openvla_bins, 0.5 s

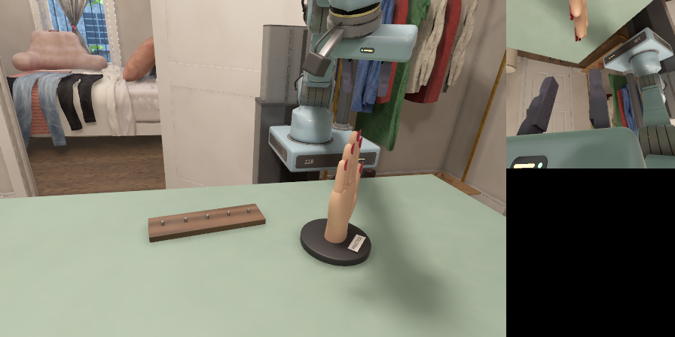R 155 -132 483, 21 66 72, -86 -23 46, 40. Camera 1178, 4 -92 -40

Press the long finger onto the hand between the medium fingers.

127 122 125 126 129 130 142
